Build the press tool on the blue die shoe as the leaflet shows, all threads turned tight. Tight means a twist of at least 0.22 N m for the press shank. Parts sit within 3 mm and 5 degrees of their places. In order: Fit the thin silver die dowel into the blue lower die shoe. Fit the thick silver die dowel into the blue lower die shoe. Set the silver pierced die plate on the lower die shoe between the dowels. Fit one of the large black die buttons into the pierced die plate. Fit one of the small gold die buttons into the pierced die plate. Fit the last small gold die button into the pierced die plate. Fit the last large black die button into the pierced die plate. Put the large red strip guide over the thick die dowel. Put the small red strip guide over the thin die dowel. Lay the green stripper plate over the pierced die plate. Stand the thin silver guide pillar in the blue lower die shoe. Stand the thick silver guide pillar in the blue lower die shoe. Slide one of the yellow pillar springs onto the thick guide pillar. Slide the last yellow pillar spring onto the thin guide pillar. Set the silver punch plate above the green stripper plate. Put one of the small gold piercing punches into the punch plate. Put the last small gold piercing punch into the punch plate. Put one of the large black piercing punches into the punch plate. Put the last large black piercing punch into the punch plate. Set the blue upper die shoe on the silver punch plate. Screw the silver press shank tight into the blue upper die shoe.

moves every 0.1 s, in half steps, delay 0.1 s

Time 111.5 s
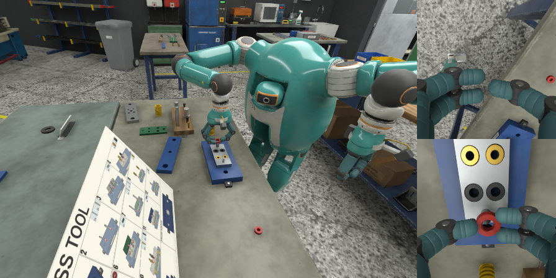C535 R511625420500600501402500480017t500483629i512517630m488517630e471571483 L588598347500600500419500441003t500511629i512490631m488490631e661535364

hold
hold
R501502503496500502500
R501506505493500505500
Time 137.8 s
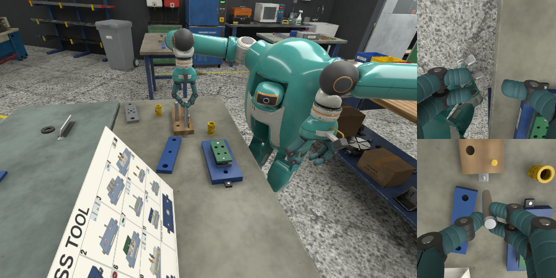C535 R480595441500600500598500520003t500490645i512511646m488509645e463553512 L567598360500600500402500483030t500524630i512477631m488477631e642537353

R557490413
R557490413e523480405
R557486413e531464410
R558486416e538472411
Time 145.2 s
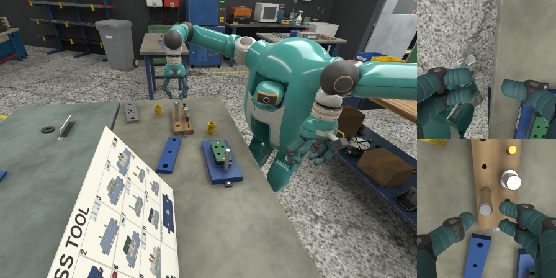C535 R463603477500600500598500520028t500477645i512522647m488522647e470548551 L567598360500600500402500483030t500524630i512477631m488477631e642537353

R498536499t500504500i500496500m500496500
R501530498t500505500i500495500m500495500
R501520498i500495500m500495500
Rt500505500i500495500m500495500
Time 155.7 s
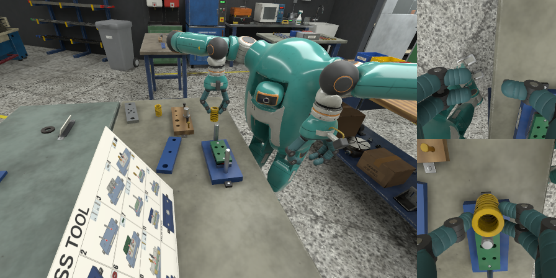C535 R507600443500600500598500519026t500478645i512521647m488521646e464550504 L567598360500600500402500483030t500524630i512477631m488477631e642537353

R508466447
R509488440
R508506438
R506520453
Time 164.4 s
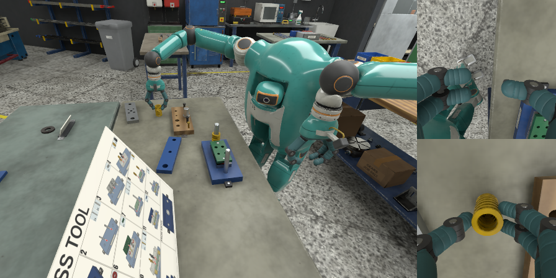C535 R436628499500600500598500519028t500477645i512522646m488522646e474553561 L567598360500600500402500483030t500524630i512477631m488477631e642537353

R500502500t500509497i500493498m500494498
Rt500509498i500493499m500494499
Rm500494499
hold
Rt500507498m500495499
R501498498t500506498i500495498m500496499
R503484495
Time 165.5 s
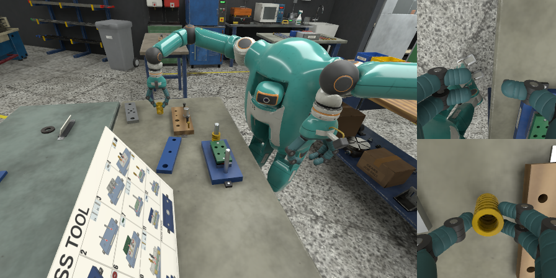C535 R441621492500600500598500519026t500478645i512521646m488521646e473552559 L567598360500600500402500483030t500524630i512477631m488477631e642537353

R554472418t500509497
R558474416i500492498m500493498
R558472416t500509497
R557474417
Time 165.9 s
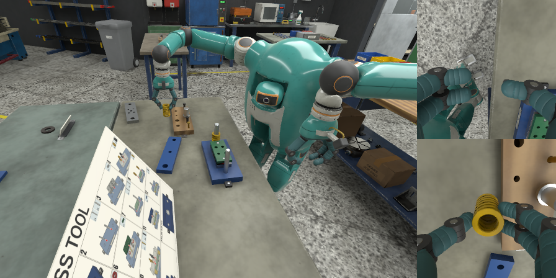C535 R453615474500600500598500519025t500479645i512521646m488521646e467554547 L567598360500600500402500483030t500524630i512477631m488477631e642537353

R557474417
R557474417e479500424
R557474417e484496419
R557476417e489498415
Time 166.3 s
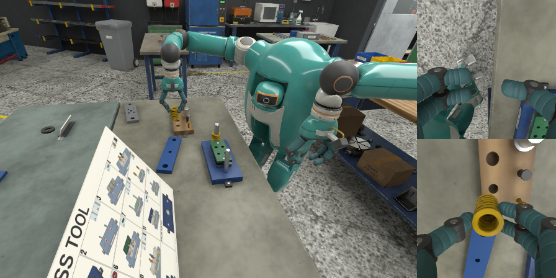C535 R466610456500600500598500519025t500479645i512521646m488521646e463554531 L567598360500600500402500483030t500524630i512477631m488477631e642537353

R558474416e494496411
R560476417e497496408
R557476417e505494408
R557474417e511490409
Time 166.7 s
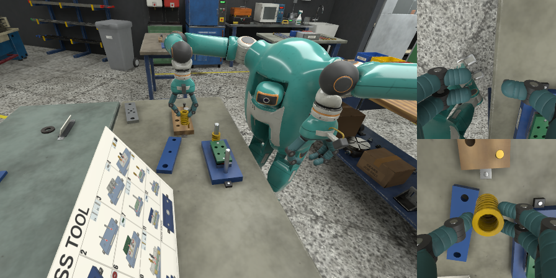C535 R479604438500600501598500519025t500479645i512521646m488521646e463553510 L567598360500600500402500483030t500524630i512477631m488477631e642537353

R557472417
R558476416
R557474417
R557474417
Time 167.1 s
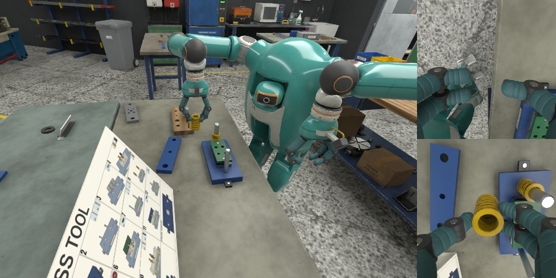C535 R492599420500600501598499519025t500479645i512521646m488521646e468551490 L567598360500600500402500483030t500524630i512477631m488477631e642537353

R557474417497500501500
R559474418
R559474418e557476417
R557476417e562476420
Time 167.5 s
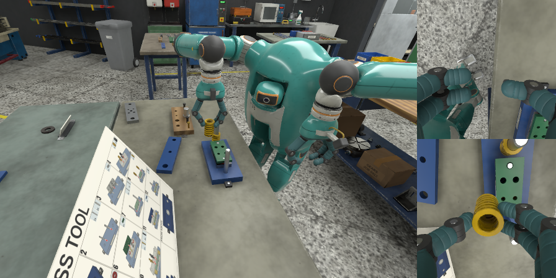C535 R505593402500600500598500519025t500479645i512521646m488521646e479547471 L567598360500600500402500483030t500524630i512477631m488477631e642537353

R556480419e567480423
R552494426
R544502435
R530518455
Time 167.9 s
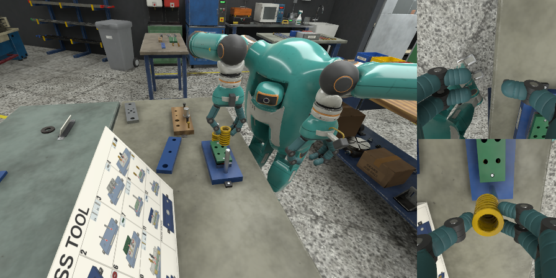C535 R516591386500600500598500519025t500479645i512521646m488521646e494545456 L567598360500600500402500483030t500524630i512477631m488477631e642537353

R519522472
R507516488
Rm500492497
hold
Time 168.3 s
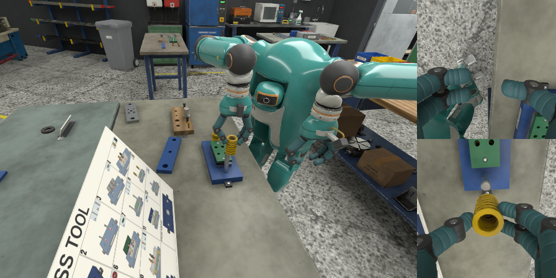C535 R519595382500600500598500519025t500479645i512521646m488520646e497547453 L567598360500600500402500483030t500524630i512477631m488477631e642537353

R500498500
hold
hold
hold
R496500514503500499500
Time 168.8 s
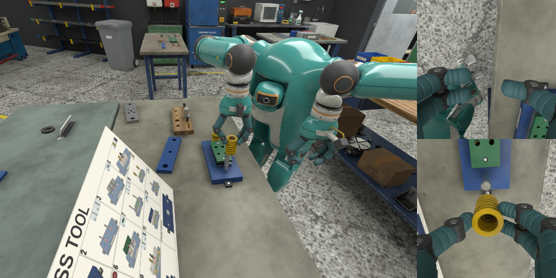C535 R519594382500600500598500519025t500479645i512520646m488520646e497547453 L567598360500600500402500483030t500524630i512477631m488477631e642537353

R494502527506500501500
R493506528506500501500
R497508521504500500500
R497506512503500499500
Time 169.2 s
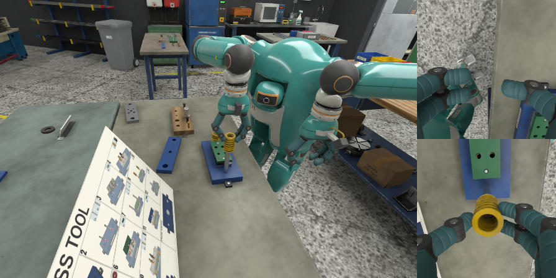C535 R517596387500600503598500519025t500479645i512520646m488520646e494547456 L567598360500600500402500483030t500524630i512477631m488477631e642537353

hold
hold
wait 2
R500502500
R500504500
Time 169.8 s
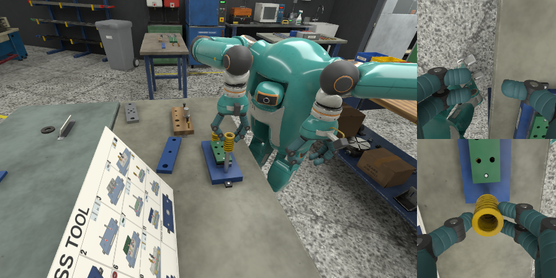C535 R517596388500600504598499519025t500479645i512520646m488520646e494548456 L567598360500600500402500483030t500524630i512477631m488477631e642537353

R500506500
R502506501
R502506501
R500506500
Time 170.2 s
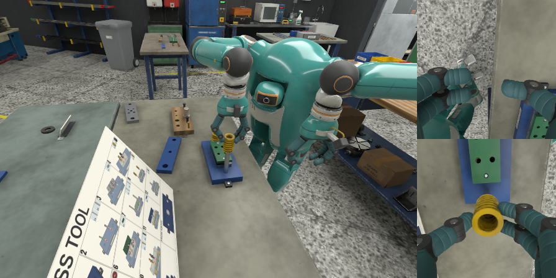C535 R517597388500600504598499519025t500479645i512520646m488520646e493549456 L567598360500600500402500483030t500524630i512477631m488477631e642537353

R500508500
R500510500
R500508500
R500504500
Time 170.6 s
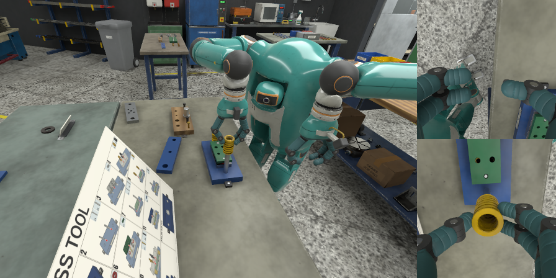C535 R517599388500600504598499519025t500479645i512520646m488520646e493550456 L567598360500600500402500483030t500524630i512477631m488477631e642537353

hold
hold
hold
R500516500
R500536500
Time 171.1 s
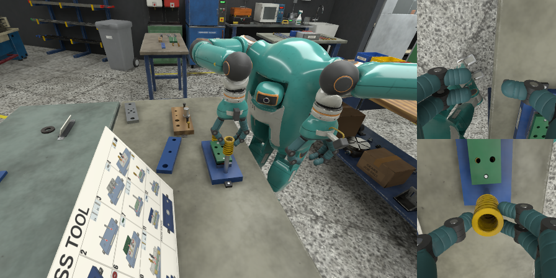C535 R517600388500600504598499519025t500479645i512520646m488520646e493551456 L567598360500600500402500483030t500524630i512477631m488477631e642537353

R502548501e497520501
R500550500e497520501
R500552500
R500552500
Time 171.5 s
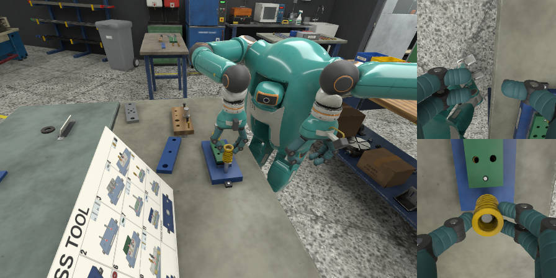C535 R517611388500600504598499519025t500479645i512520646m488520646e492556456 L567598360500600500402500483030t500524630i512477631m488477631e642537353

R500544500
R500536500
R502528501
R502520501t500507498i500495499m500494498
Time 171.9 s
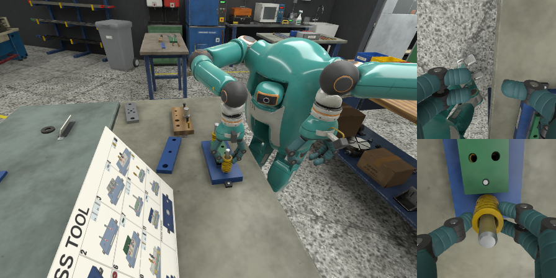C535 R517620388500600504598499519025t500479645i512520646m488520646e492561456 L567598360500600500402500483030t500524630i512477631m488477631e642537353

Rt500502500i500498500m500498500
Rt500499500i500501500m500501500
Rt500498500i500502500m500502500
Rt500497500i500503500m500503500
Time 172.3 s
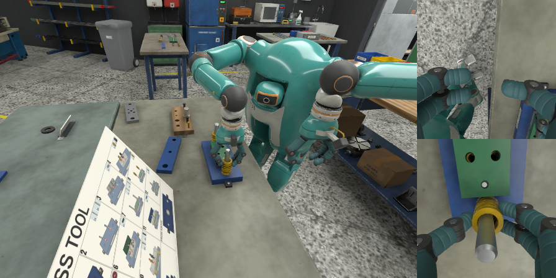C535 R518622388500600504598499519028t500477645i512522647m488522646e492562456 L567598360500600500402500483030t500524630i512477631m488477631e642537353

Rt500496500i500504500m500504500
R497494501i500504500m500504500
R496476502500502500500t500489500i500512500m500512500
R494452506500504500500t500481500i500519500m500519501
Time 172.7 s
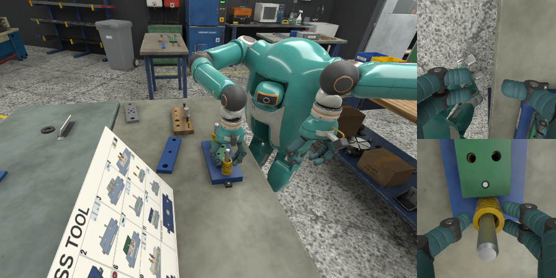C535 R517620388500600504598499519039t500471645i512528647m488527646e492560456 L567598360500600500402500483030t500524630i512477631m488477631e642537353

R489428512500508500500t500480500i500520500m500520501
R483412513500512500500t500486500m500514500e487448515
R477426519500516500500e485454519
R472450528500520500500e475470527
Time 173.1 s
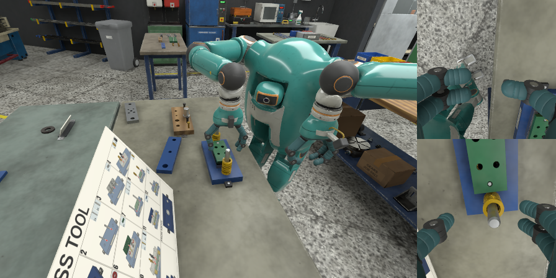C535 R514603391500600503599500510078t500452646i512547647m488546647e489551460 L567598360500600500402500483030t500524630i512477631m488477631e642537353

R456476544500532500500
R438498559500544500500m500501500
R428508569500552500500
R425514574500556500500
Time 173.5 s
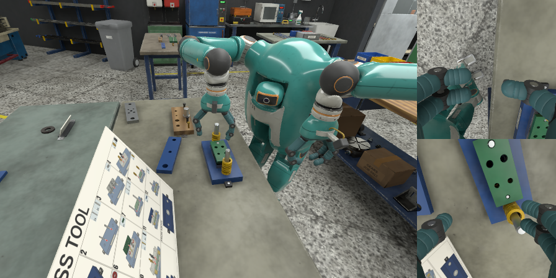C535 R501601403501600503598500480079t500451646i512547647m488548647e478551472 L567598360500600500402500483030t500524630i512477631m488477631e642537353

R424516576500556500500e451504585
R422516575500556500500e456502588
R423514573500556500500e464504586
R422518575503558499500e469506586
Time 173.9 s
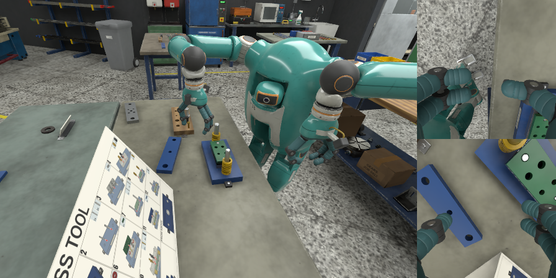C535 R485605419502600502581499441079t500451646i512547647m488548647e468552491 L567598360500600500402500483030t500524630i512477631m488477631e642537353

R422512575500558500500
R424516576500556500500
R422512575501556503500
R422514575502556501500
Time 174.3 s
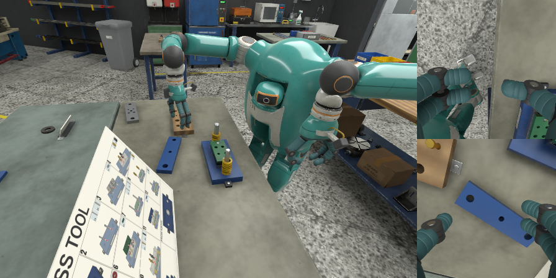C535 R467608436502600500548499412079t500451646i512547647m488548647e463553510 L567598360500600500402500483030t500524630i512477631m488477631e642537353

R424516576500556500500
R422516575500556500500e501496570
R422514575501556503500
R423514573501558503500
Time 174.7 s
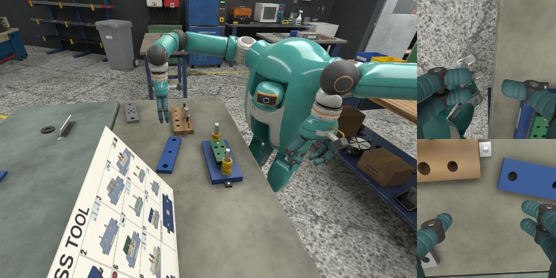C535 R450611452502600499507499400079t500451646i512547647m488548647e463553526 L567598360500600500402500483030t500524630i512477631m488477631e642537353

R425516574502558501500
R422514575502556501500
R422514575502556501500
R425514574501556503500
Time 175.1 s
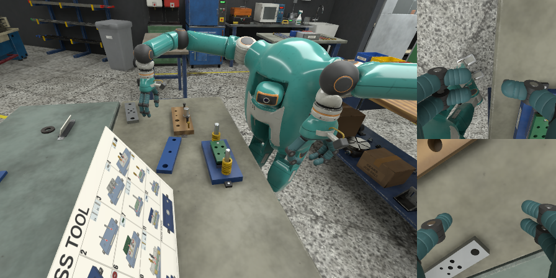C535 R433614469502600500464500407079t500451646i512547647m488548647e464554536 L567598360500600500402500483030t500524630i512477631m488477631e642537353

R425514574501556503500e507498527
R422514575502556501500e505498519
R422514575502556501500e503504511
R424518576502556501500e500510504
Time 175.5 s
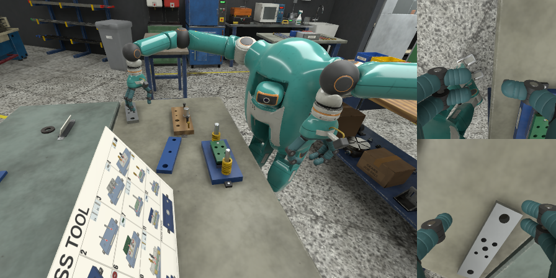C535 R416618485501600500428501431079t500451646i512547647m488548647e465554540 L567598360500600500402500483030t500524630i512477631m488477631e642538353

R424512572501554503500e497510494
R432520567502550501500e494516483
R449522549501538503500
R470524529501522503500
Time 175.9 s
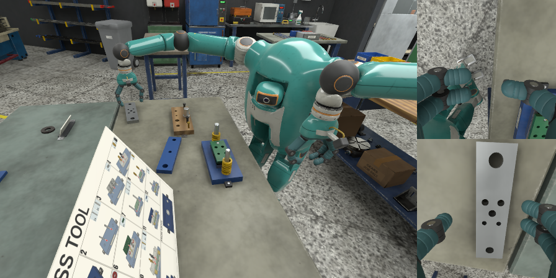C535 R401621499501600500408500461079t500451646i512547647m488548647e464557538 L567598360500600500402500483030t500524630i512477631m488477631e642537353

R486514513502510501500
hold
hold
hold
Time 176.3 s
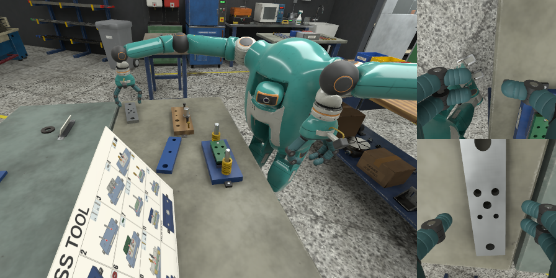C535 R399623501500600500406500465079t500451646i512547647m488548647e464559537 L567598360500600500402500483030t500524630i512477631m488477631e642537353

hold
R499516502t500505500i500495500m500495500
R496532502500498500500
R496540502m500495500
R497538501499498502500
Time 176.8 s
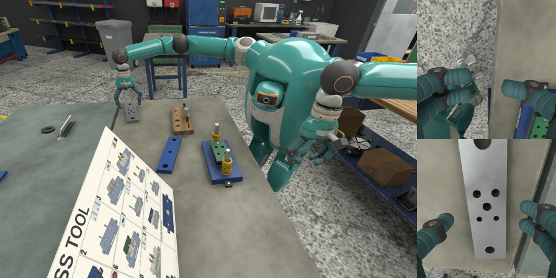C535 R399628501500600500407501464072t500455646i512544647m488544647e464561536 L567598360500600500402500483030t500524630i512477631m488477631e642537353

R499534502t500513499i500490499m500489499
R500528500t500504500i500497500m500497500
R500520500t500516498i500487499m500487499
R500514500t500500501i500495500m500495500
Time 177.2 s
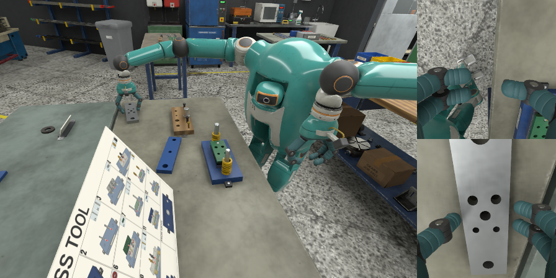C535 R399634501500600500407500464058t500463645i512538647m488537646e464564536 L567598360500600500402500483030t500524630i512477631m488477631e642537353

Rt500499500i500495500m500495500
Rt500509498i500494499m500494499
Rt500526493i500484497m500484497
R500502500t500538486i500474493m500474493
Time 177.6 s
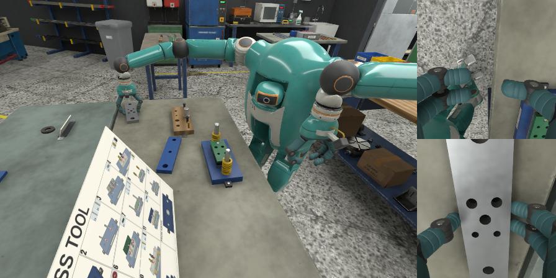C535 R399636501500600500407500464052t500464645i512533646m488533646e464565536 L567598360500600500402500483030t500524630i512477631m488477631e642537353

Rt500539485i500472492m500473492
Ri500471491m500471491
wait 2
R503484495500496500500
R511466488500488500500
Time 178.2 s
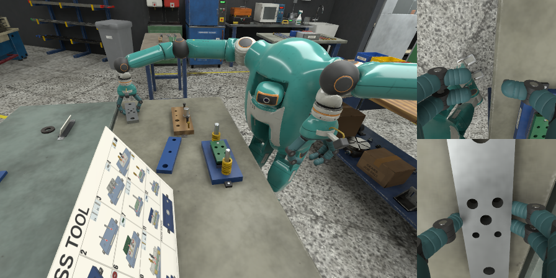C535 R399636501499600500407500464050t500466645i512533646m488533646e464565536 L567598360500600500402500483030t500524630i512477631m488477631e642537353

R532454468498470499500
R553450452498454499500
R571450441500442500500e508468523
R572456440500438500500e505470515
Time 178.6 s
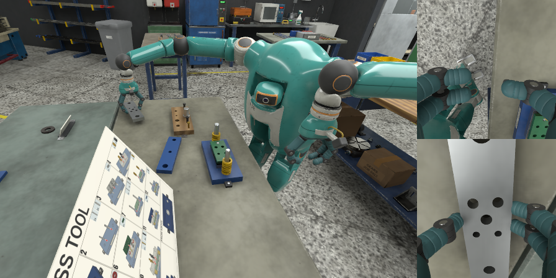C535 R407629494500600500420500440050t500466645i512533646m488533646e465559541 L567598360500600500402500483030t500524630i512477631m488477631e642537353

R571462437500436500500e502476504
R574468436501436498500e501484498
R574464436499436497500e498486492
R576466436499436497500e496488486
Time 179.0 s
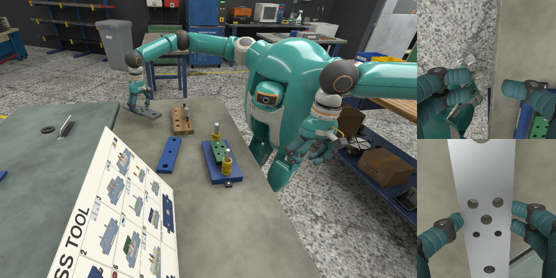C535 R421623482499600501451500413050t500466645i512533646m488533646e465556542 L567598360500600500402500483030t500524630i512477631m488477631e642537353

R574466436498438499500e497488482
R574466436500436500500e494490474
R574466436500436500500e493492468
R575468437499436497500e491494463
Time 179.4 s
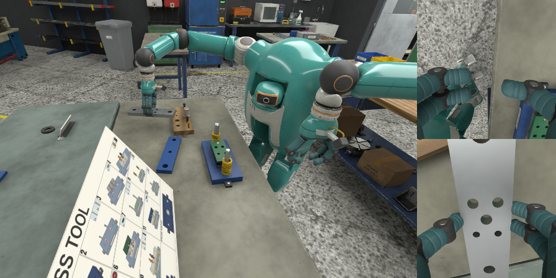C535 R439616466499600500504500400050t500466645i512533646m488533646e464554536 L567598360500600500402500483030t500524630i512477631m488477631e642537353

R573466438498438499500e493492459
R574466436500438500500e494492450
R574466436500436500500e495492444
R574468436501436498500e495494441
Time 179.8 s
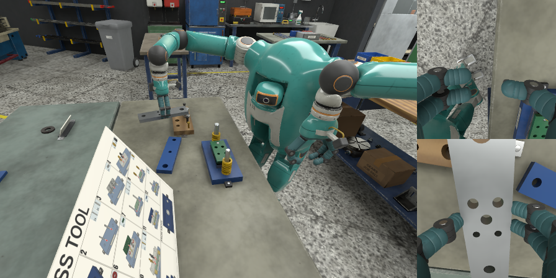C535 R455611453499600500550500414050t500466645i512533646m488533646e463553526 L567598360500600500402500483030t500524630i512477631m488477631e642537353

R573466438501436498500e498492439
R574466436498436499500e501492434
R574464436498436499500e505488431
R575470437501436498500e508490426
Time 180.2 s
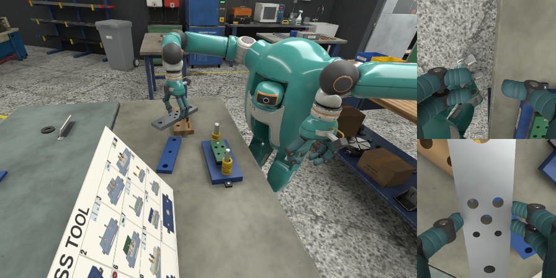C535 R471605439500600500585500447050t500466645i512533646m488533646e463551511 L567598360500600500402500483030t500524630i512477631m488477631e642537353

R573468438500438500500e511490425
R573464438498438499500e516488424
R571470441500440500500e520490426
R563474446499446502500e522490434
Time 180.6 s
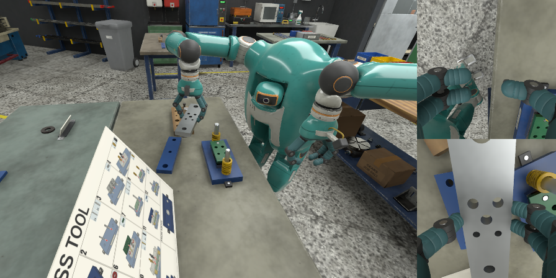C535 R488600426500600501600500493050t500466645i512533646m488533646e467550494 L567598360500600500402500483030t500524630i512477631m488477631e642537353

R546490460498460499500e518498453
R527504477498476499500e512504472
R512504491500488500500e504502489
Re501498498
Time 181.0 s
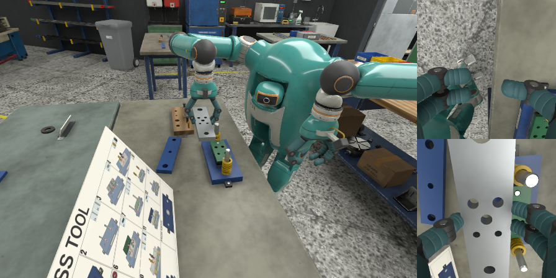C535 R496600418500600500598500519050t500467645i512533646m488533646e469551487 L567598360500600500402500483030t500524630i512477631m488477631e642537353

hold
R500488500
hold
hold
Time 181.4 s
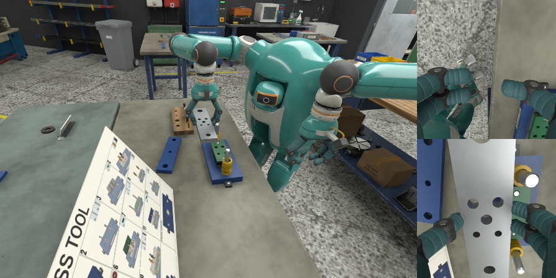C535 R497600418500600500598500520050t500467645i512533646m488533646e470550487 L567598360500600500402500483030t500524630i512477631m488477631e642537353

hold
R519492490
R540494479
R561498466498500499500
